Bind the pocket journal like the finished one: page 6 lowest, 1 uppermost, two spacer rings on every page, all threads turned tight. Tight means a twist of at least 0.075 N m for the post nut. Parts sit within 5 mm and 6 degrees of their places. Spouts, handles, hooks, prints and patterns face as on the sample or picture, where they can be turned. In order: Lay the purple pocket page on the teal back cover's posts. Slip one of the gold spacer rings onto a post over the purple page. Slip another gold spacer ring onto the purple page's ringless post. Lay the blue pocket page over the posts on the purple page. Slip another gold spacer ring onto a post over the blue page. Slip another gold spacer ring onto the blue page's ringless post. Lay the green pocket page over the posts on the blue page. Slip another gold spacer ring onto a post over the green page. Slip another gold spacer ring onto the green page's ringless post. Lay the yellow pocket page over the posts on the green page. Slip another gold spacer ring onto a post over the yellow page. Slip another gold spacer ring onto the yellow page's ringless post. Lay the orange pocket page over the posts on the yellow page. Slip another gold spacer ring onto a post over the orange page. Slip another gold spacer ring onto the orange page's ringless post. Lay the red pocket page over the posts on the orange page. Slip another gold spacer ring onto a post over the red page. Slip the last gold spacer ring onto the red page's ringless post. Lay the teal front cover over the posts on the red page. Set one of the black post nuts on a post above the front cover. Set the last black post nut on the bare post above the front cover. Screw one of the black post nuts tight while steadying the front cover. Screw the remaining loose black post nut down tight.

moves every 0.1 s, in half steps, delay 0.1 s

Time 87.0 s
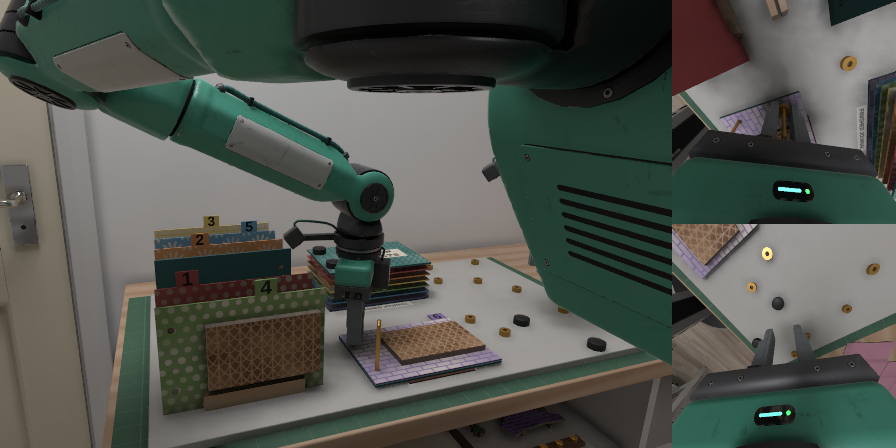C514 R578566436500600500504500600028e670498431 L503587409500600500517500599017e430490370

hold
hold
R497498497 L500496497
R486500496500492500500 L500482497
R473504497500484500500 L500464497
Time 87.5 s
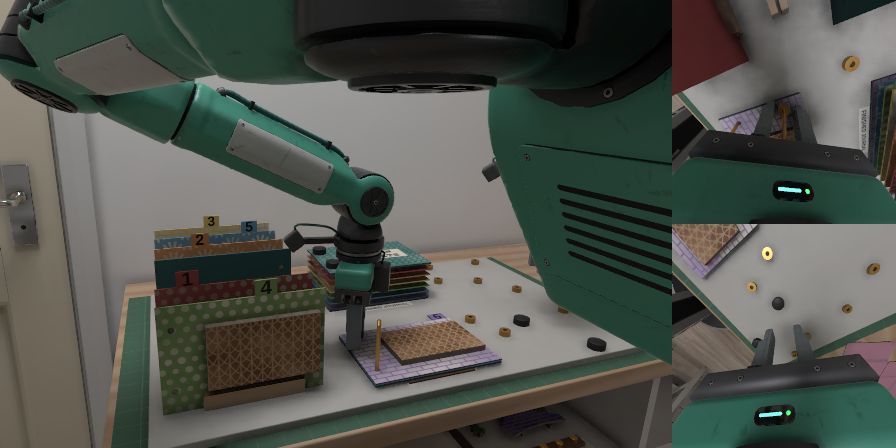C514 R578566436500600500504500600028e669498432 L503587409500600500517500599028e429489370

R459508496500474500500 L500436497500498497500e488462489
R448508495500468500500 L500412497499498493500e481452482
R441510493501464502500 L499404496498498489500e474450470
R442512494501462502500 L493412492500496487500e469460461
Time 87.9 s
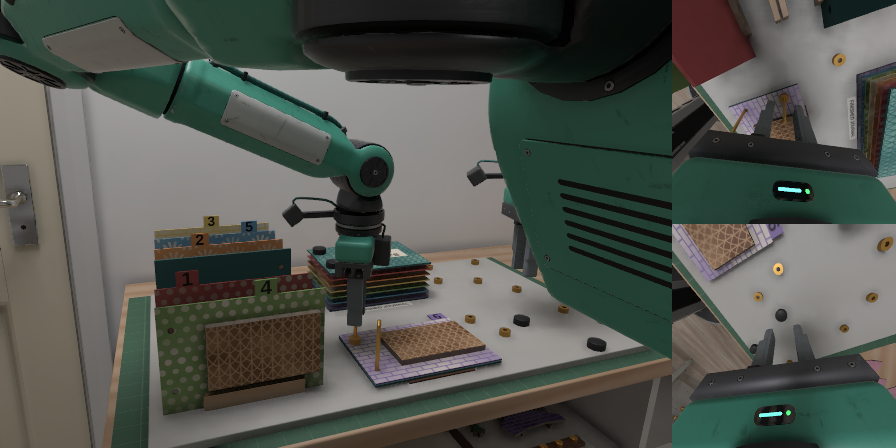C514 R568568435500600499484501599028e659499436 L503573409503600500516500599028e426481366

R444516493501462502500 L485412486500496487500e467462452
R447520493500464500500 L475412480500496487500e461468439
R452528494500464500500 L465410472497496487500e456470427
R458534497501464502500 L457408468497496487500e456470419
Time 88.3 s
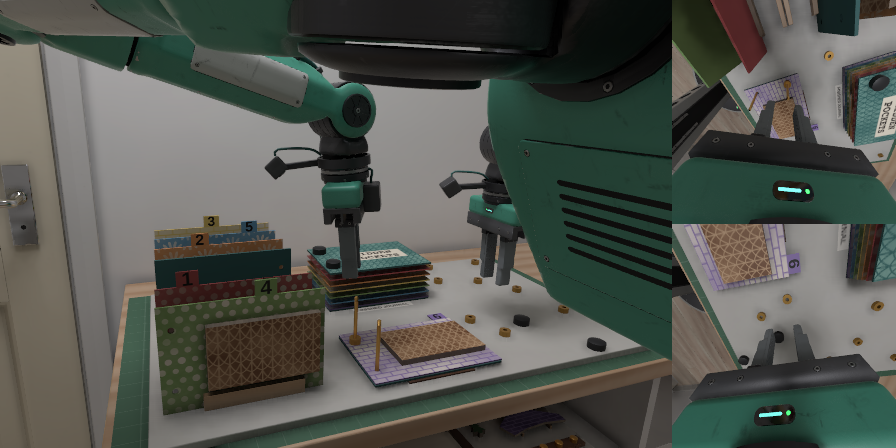C514 R558571434500600500461500592028e650501439 L500557407511599499514499599028e420475358

R470546496501472502500 L452410465498496486500e460472411
R485550497501482502500 L449412462500498487500
R495542497500490500500 L446412462498498489500
R499526498 L445416460497496487500
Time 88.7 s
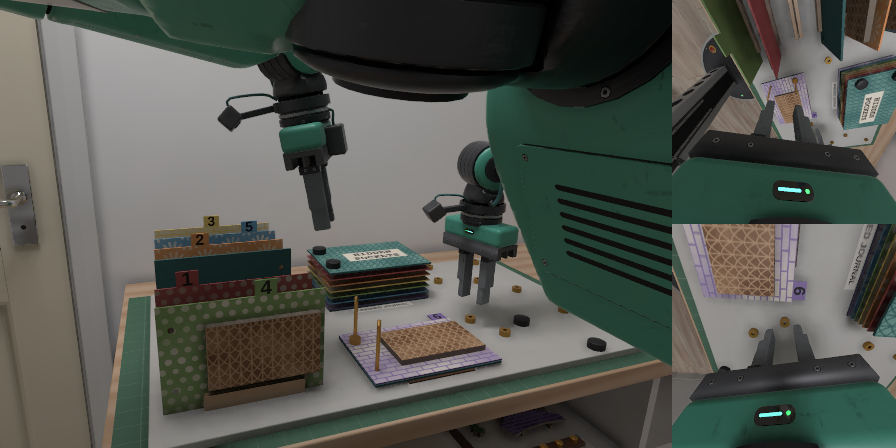C514 R551582434500600500443500582028e642507440 L489536399522598499511499599028e409468334

R500514497 L443420462497496487500
R502504499 L443422462498496489500
L447426464498496489500
L457436468498498489500e492498438
